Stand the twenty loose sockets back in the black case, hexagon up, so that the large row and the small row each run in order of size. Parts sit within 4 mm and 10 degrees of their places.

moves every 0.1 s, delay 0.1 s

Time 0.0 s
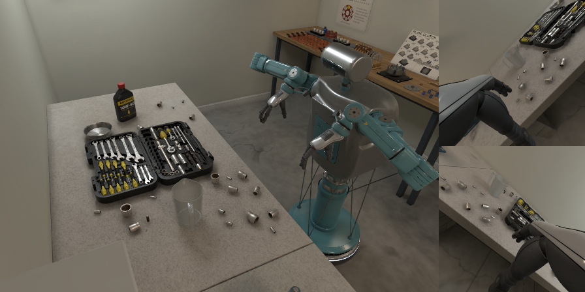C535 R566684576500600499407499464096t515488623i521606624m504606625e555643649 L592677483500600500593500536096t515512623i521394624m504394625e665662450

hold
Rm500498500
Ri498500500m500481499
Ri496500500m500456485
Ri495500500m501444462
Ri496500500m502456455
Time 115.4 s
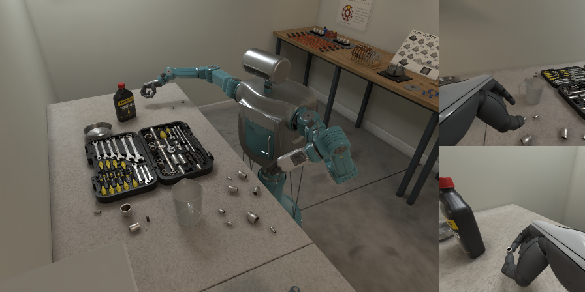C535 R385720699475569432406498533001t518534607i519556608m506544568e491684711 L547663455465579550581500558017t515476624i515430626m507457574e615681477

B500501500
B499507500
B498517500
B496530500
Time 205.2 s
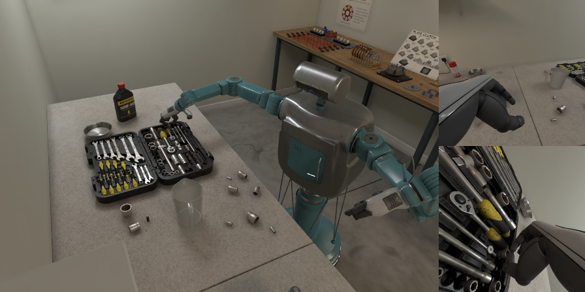C535 R430725628487592536402494481000t518537606i519556607m506544574e522678654 L598663410464579550581500559017t515476624i515430626m507457574e666681433

R501503502
R501501502t500500501
R501499501
hold
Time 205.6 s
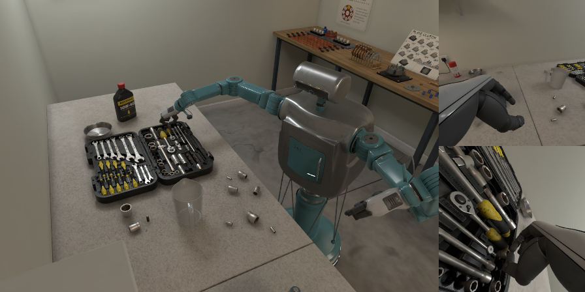C535 R430725629487592536402494481000t518537606i518557608m506544574e522678654 L598663410464579550581500559017t515476624i515430626m507457574e666681433

hold
Ri500501501
hold
hold
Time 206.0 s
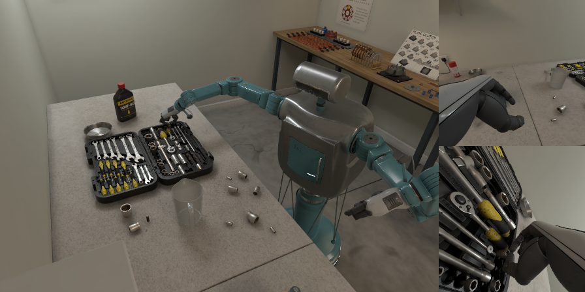C535 R430724629487592537402494481000t518537607i518557609m506544575e522678654 L598663410464579550581500559017t515476624i515430626m507457574e666681433

hold
R499500501
R499499501
Ri499500500
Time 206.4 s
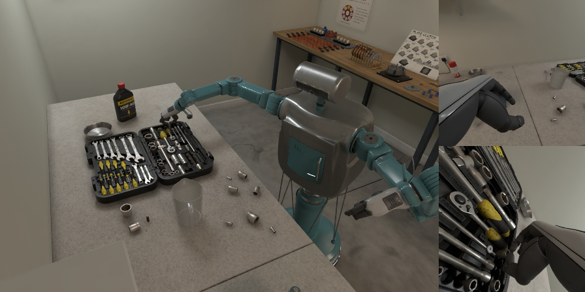C535 R430724629488592537402494481000t518537607i519557609m506544575e522678654 L598663410464579550581500559017t515476624i515430626m507457574e666681433

Ri500499499
R500501500
R500502500
R499502499
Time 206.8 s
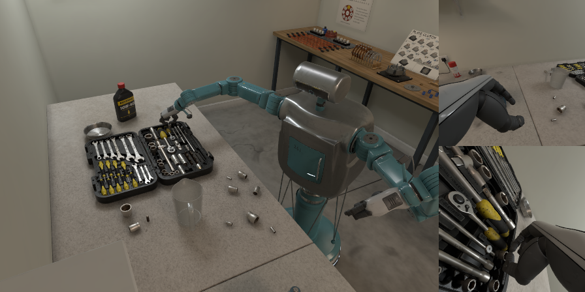C535 R430724629487592537402494481000t518537607i518557608m506544575e522678654 L598663410464579550581500559017t515476624i515430626m507457574e666681433

hold
R500500499
R502500500
R502500501
